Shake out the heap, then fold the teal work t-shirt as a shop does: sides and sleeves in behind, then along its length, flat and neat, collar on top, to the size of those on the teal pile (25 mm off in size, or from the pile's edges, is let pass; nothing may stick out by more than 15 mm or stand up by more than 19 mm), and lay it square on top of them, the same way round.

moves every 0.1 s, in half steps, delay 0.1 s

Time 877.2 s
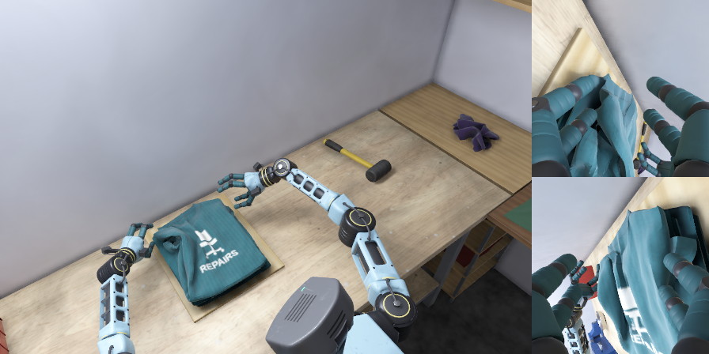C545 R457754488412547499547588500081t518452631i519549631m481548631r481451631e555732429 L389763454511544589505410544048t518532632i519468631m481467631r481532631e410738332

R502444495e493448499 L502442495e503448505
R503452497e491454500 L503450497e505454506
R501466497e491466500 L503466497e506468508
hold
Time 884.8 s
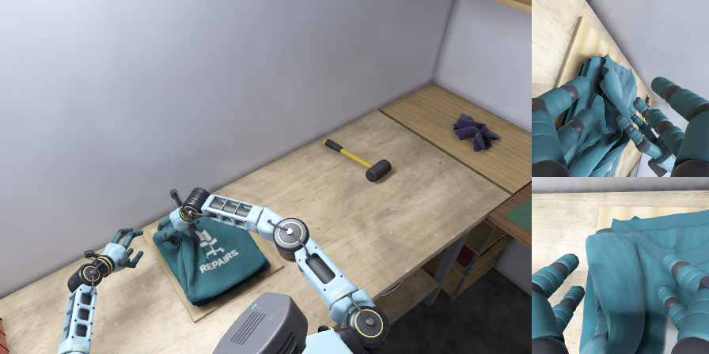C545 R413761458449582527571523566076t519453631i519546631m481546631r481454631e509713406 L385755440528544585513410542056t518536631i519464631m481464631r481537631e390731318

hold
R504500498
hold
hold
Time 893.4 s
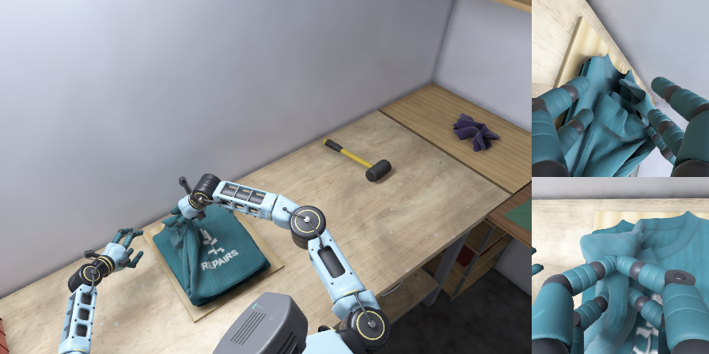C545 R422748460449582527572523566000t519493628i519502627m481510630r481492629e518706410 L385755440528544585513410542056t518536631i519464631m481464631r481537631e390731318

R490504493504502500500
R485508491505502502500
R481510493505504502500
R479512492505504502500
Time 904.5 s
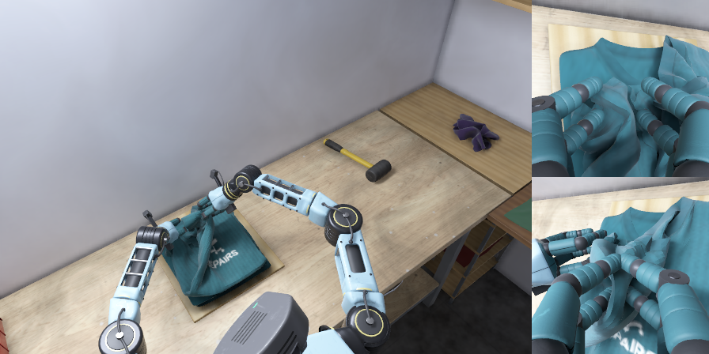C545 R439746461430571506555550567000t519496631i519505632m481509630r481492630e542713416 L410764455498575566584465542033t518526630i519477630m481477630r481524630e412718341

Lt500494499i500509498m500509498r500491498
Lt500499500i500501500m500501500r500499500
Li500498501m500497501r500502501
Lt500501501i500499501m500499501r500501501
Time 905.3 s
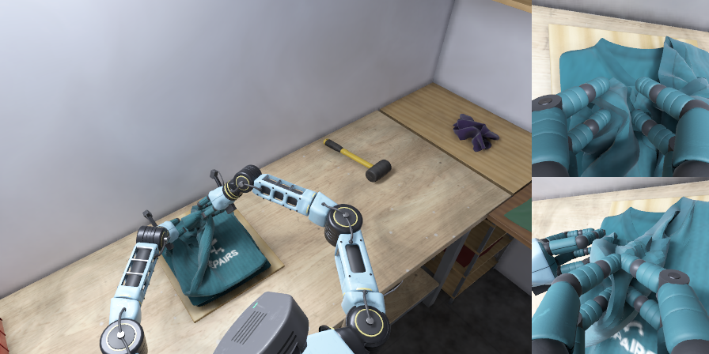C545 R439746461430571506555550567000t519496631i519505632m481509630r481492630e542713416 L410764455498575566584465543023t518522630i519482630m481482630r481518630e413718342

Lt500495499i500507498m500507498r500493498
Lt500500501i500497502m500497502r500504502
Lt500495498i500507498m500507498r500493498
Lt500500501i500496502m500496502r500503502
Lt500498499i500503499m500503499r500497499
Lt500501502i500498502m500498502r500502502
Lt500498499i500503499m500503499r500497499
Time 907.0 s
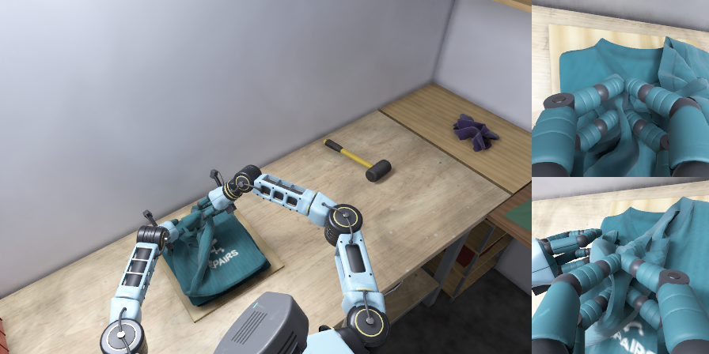C545 R439746461430571506555550567000t519496631i519505632m481509630r481492630e542713416 L410764455498575566583465543000t518509629i519497627m481492629r481508629e413718342

Lt500502502i500495504m500496502r500504502
Lt500497501i500501502
hold
Lt500496500i500504500
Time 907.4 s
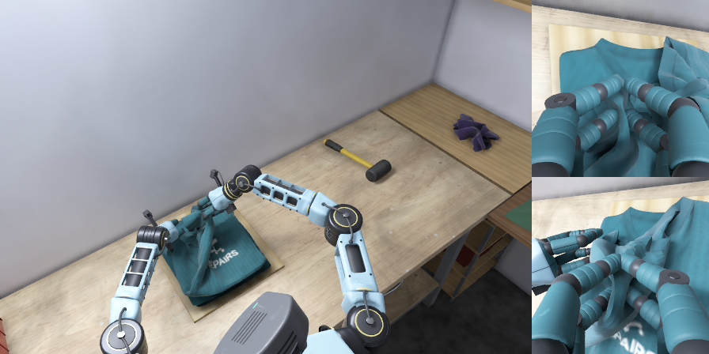C545 R439746461430571506555550567000t519496631i519505632m481509630r481492630e542713416 L410764455498575566583465543001t518511631i519493631m481490631r481510631e413718342

Lt500495500i500505500
Lt500494500i500505500
Lt500494500i500505500
Lt500494498i500505498m500501499r500498499
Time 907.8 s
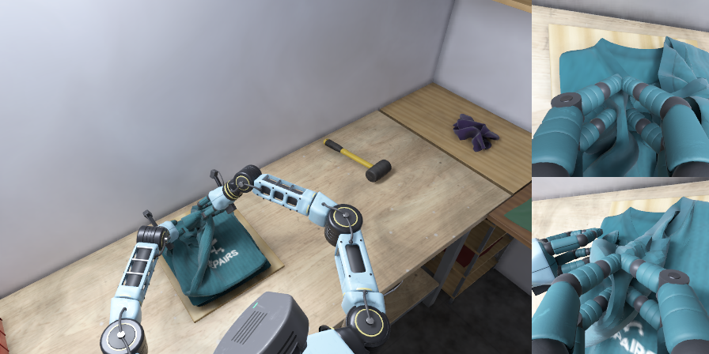C545 R439746461430571506555550567000t519496631i519505632m481509630r481492630e542713416 L410764455498575566583465543000t518507632i519494633m481488631r481512631e413718342

Lt500490495i500516492m500512495r500487495
Lt500482490i500527483m500524488r500476488
Lt500476484i500537473m500532480r500468480
Lt500475484i500538472m500532479r500468479
hold
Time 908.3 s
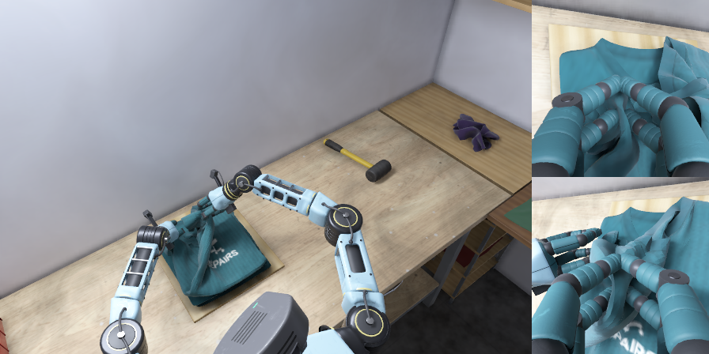C545 R439746461430571506555550567000t519496631i519505632m481509630r481492630e542713416 L410764455498575566583465543000t518504631i519495633m481492630r481508630e413718342

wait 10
L497496495
L494492492
L488486488
L483480486
L475478483
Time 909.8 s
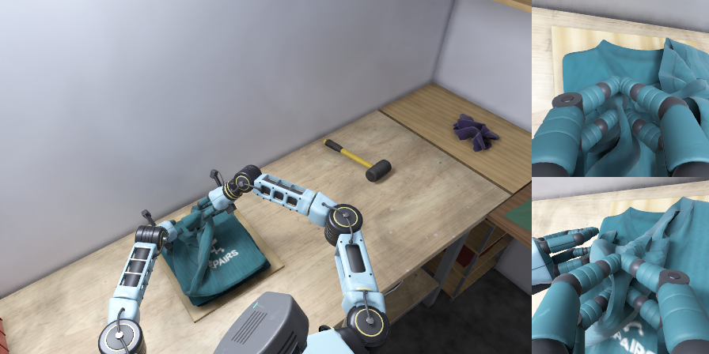C545 R439746461430571506555550567000t519496631i519505632m481509630r481492630e542713416 L409763454498575566584465543000t518504631i519495633m481492630r481508630e412718341

L471478480
L468480479
L467484480
L467490480
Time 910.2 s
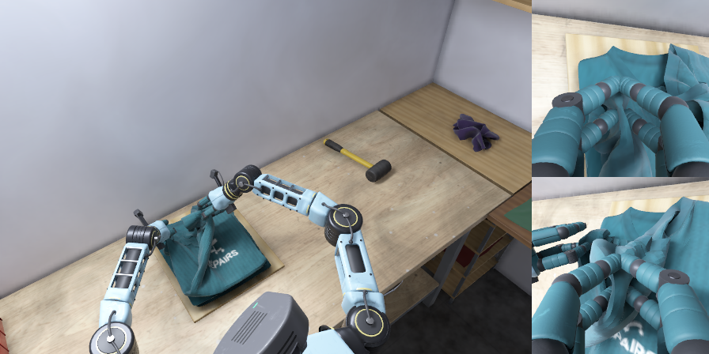C545 R439746461430571506555550567000t519496631i519505632m481509630r481492630e542713416 L404759452498575566584465543000t518504631i519495633m481492630r481508630e409716339

L466496478
L466500478
L463504477
L463508477
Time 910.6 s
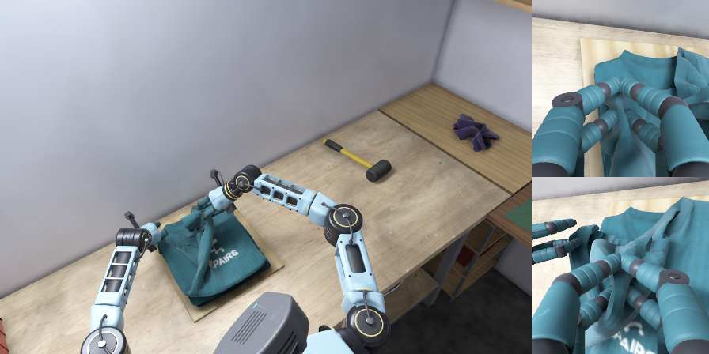C545 R439746461430571506555550567000t519496631i519505632m481509630r481492630e542713416 L398759450498575566583465543000t518504631i519495633m481492630r481508630e405716336

L463510477
L468512477
L470514478
L473518479
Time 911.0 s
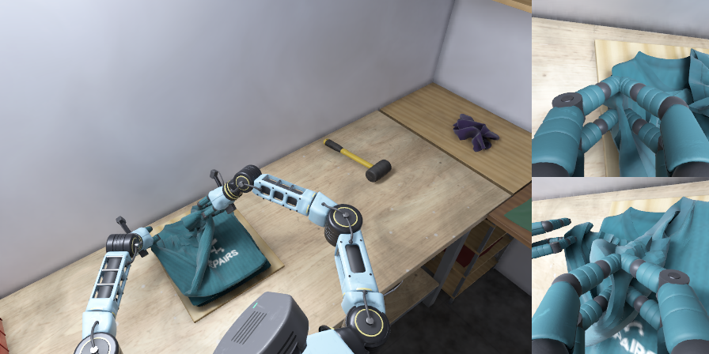C545 R439746461430571506555550567000t519496631i519505632m481509630r481492630e542713416 L392761447498575566584465543000t518504631i519495633m481492630r481508630e402717334

R501498497 L473522479
L476524482
L479524483
L485518487
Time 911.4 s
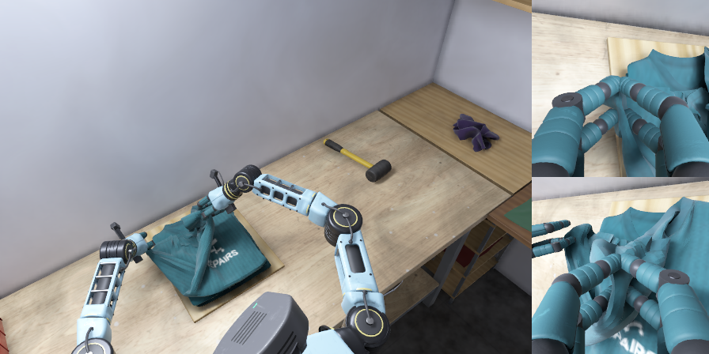C545 R439746461430571506555549567000t519496631i519505632m481509630r481492630e542713416 L387765444498575566583465543000t518504631i519495633m481492630r481508630e399719331

L491512491
L497506493
hold
hold
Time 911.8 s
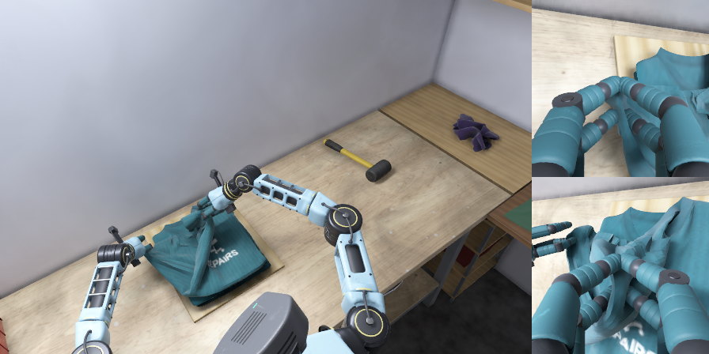C545 R439746461430571506555549567000t519496631i519505632m481509630r481492630e542713416 L386767443498575566583465543000t518504631i519495633m481492630r481508630e398720331

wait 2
L502494495
L503488497
L505476496
L506468495
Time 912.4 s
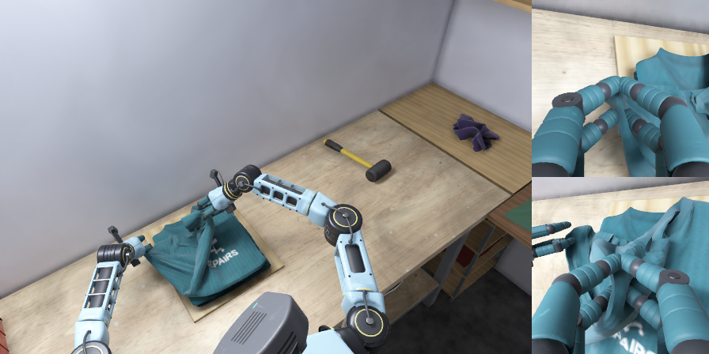C545 R439746461430571506555549567000t519496631i519505632m481509630r481492630e542713416 L386766443498575566583465543000t518504631i519495633m481492630r481508630e398720330

L506462495
L506460495
L505466496
L505476496
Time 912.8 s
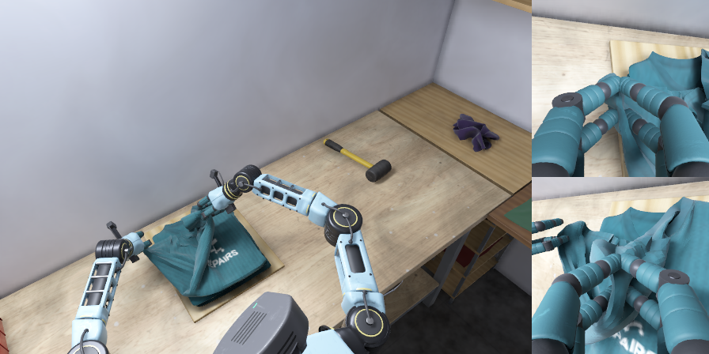C545 R439746461430571506555549567000t519496631i519505632m481509630r481492630e542713416 L386760443498575566583465543000t518504631i519495633m481492630r481508630e397717330

L503486497
L503492497
hold
hold
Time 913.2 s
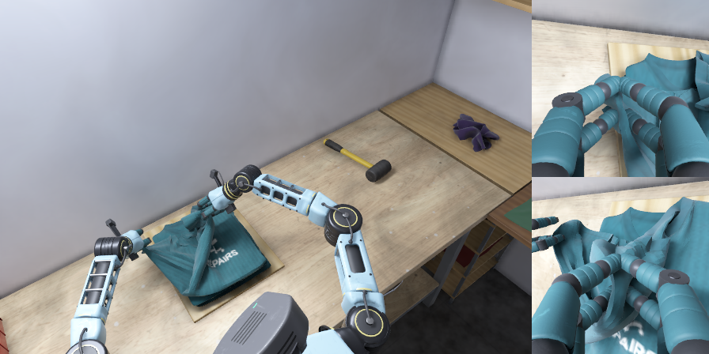C545 R439746461430571506555549567000t519496631i519505632m481509630r481492630e542713416 L387758443498575566583465543000t518504631i519495633m481492630r481508630e397716330

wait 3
L499498494
L496498491
L489500485
L483500482499502498500
L478502477
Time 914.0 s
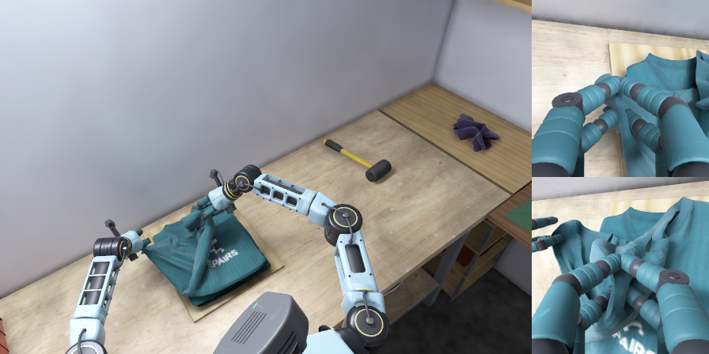C545 R439746461430571506555550567000t519496631i519505632m481509630r481492630e542713416 L386758442498575566583465543000t518504631i519495633m481492630r481508630e397716329

L478500477
L482500480
L488500483r500468478
hold
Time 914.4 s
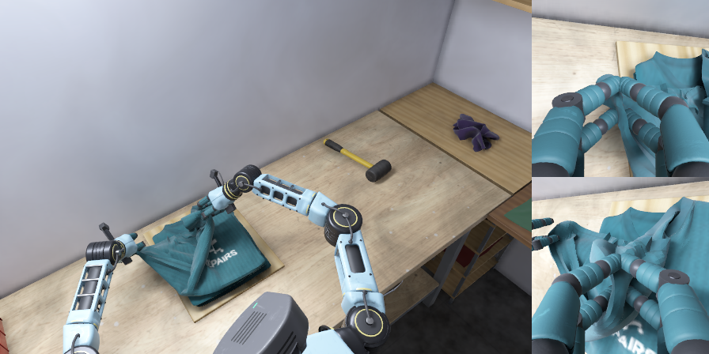C545 R439746461430571506555549567000t519496631i519505632m481509630r481492630e542713416 L382758439499576565584465542000t518504631i519495633m481492630r481508630e394717326

hold
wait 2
L501496497
L504494500
L511490504
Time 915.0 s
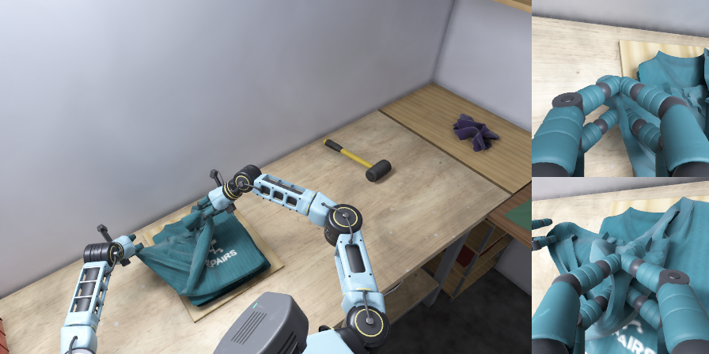C545 R439746461430571506555549567000t519496631i519505632m481509630r481492630e542713416 L382759438499576565584465542000t518504631i519495633m481492630r481508630e394717326

L517488508501500502500
L524484513
L530482517
L533484520
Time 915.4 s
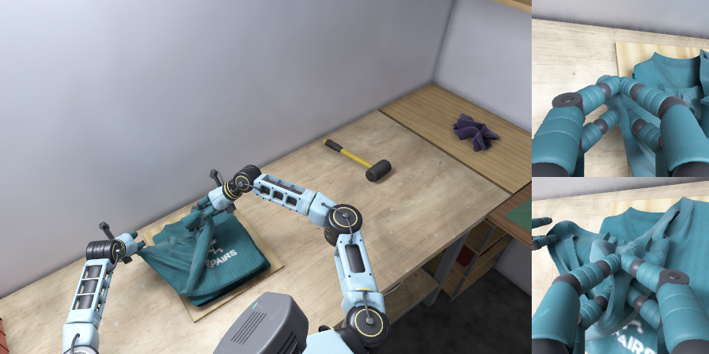C545 R439746461430571506555549567000t519496631i519505632m481509630r481492630e542713416 L384757440498576565584465542000t518504631i519495633m481492630r481508630e395716327

L536486521
L536490521502498499500
L538492520504500498500
L536492521
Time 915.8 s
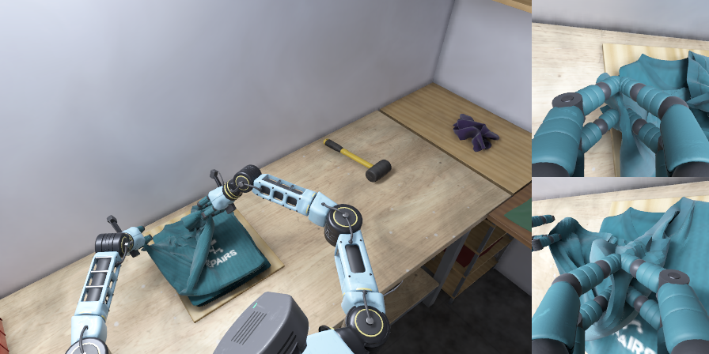C545 R439746461430571506555549567000t519496631i519505632m481509630r481492630e542713416 L389755444498576565584465542000t518504631i519495633m481492630r481508630e399715331

L538494520505500497500
L538494520505500497500
L538496520505502497500
L536500521505502496500
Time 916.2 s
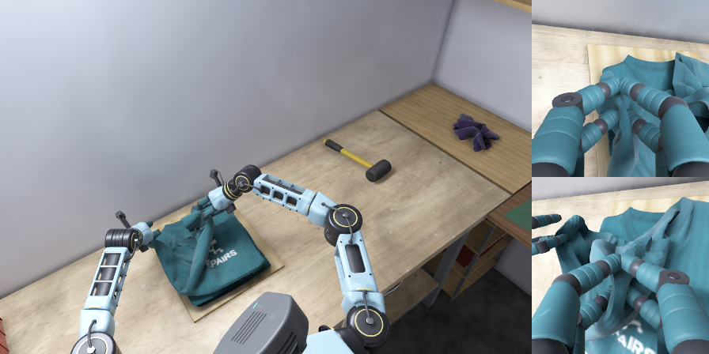C545 R439746461430571506555549567000t519496631i519505632m481509630r481492630e542713416 L395754448499574567583463542000t518504631i519495633m481492630r481508630e402715334

L536504521505502496500
L533510520506502495500
L533514520506502495500
L532518521506502495500
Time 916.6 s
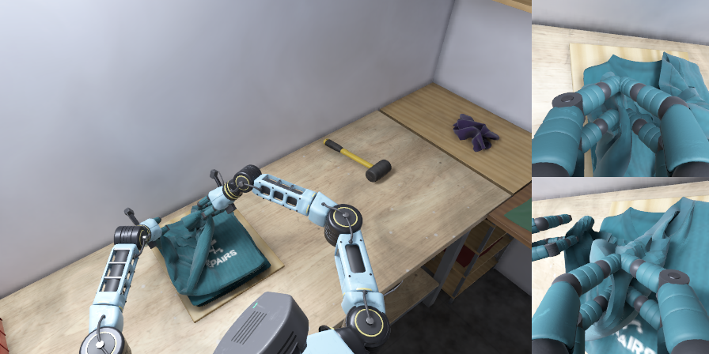C545 R439746462430571506555549567000t519496631i519505632m481509630r481492630e542713416 L401755452502572569583460540000t518504631i519495633m481492630r481508630e405716337

L532520521506502493500
L531524519506502493500
L528524518506502493500
L527526516507504492500
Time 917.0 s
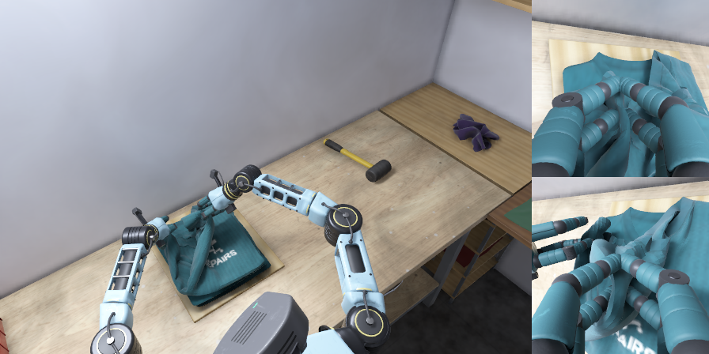C545 R439746461430571506555549567000t519496631i519505632m481509630r481492630e542713416 L406758456505570571582456537000t518504631i519495633m481492630r481508630e410719340

L525526515508504494500
L520526511506502495500
L517522508505502496500
L511516504505500496500
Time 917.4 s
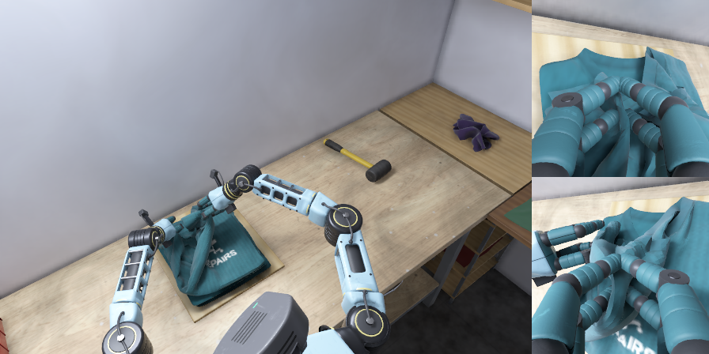C545 R439746462430571506555549567000t519496631i519505632m481509630r481492630e542713416 L411763460510567573581451534000t518504631i519495633m481492630r481508630e414723342

L509510500
L504504498
hold
hold
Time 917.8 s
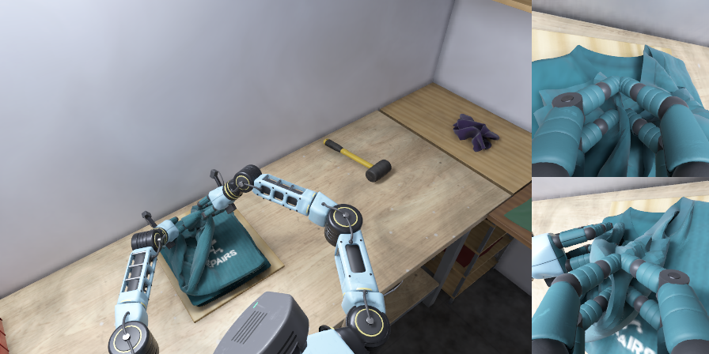C545 R439746462430571506555550567000t519496631i519505632m481509630r481492630e542713416 L412765461511566574580449533000t518504631i519495633m481492630r481508630e416724343

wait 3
L501498493
hold
L500498491
hold
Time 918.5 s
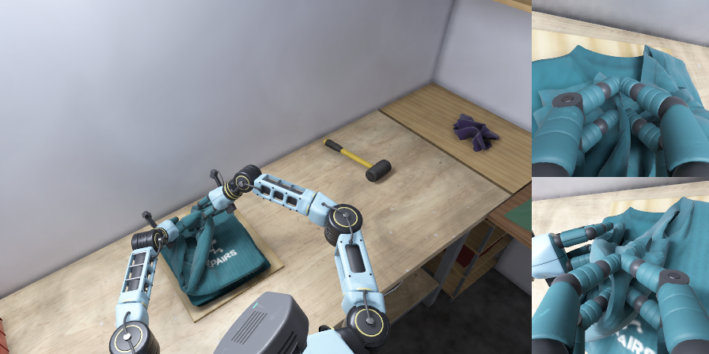C545 R439746462430571506555550567000t519496631i519505632m481509630r481492630e542713416 L412765461511566575580449533000t518504631i519495633m481492630r481508630e416725343

hold
hold
hold
R505498496 L502498495
R508496494 L505502496502500499500
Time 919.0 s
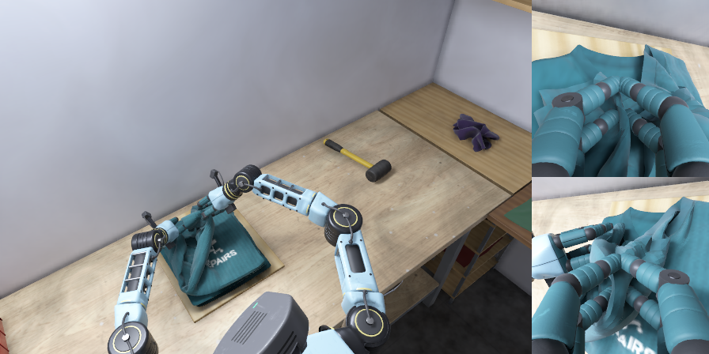C545 R439746462430571506555550567000t519496631i519505632m481509630r481492630e542713416 L412765461511566575580449533000t518504631i519495633m481492630r481508630e416725343

R518494492 L507506497504500500500
R525494488 L510510498509500500500
R531492486 L509514500509500500500
R533492485 L509514500509500500500
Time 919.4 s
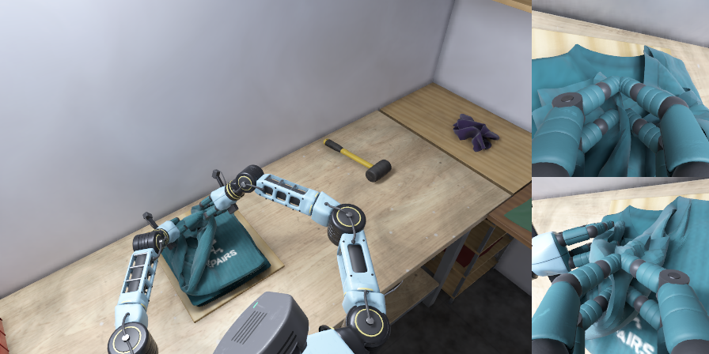C545 R441746461430571506555549567000t519496631i519505632m481509630r481492630e545713416 L413766461511564576580449532000t518504631i519495633m481492630r481508630e415725343

R527494487500500500500 L508512498509500500500r500468478
R520496491 L505506497
hold
L500500496
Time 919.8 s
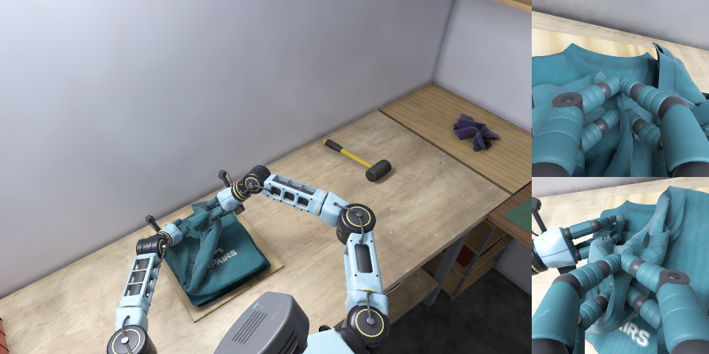C545 R446745459429571506555549567000t519496631i519505632m481509630r481492630e550713416 L414769462511561579580447530000t518504631i519495633m481492630r481508630e414727342

hold
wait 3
Lt500478487i500535475m500529482r500471481
L504496494t500481489i500531479m500525485r500475485
L506494495t500487492i500523485m500519490r500481489
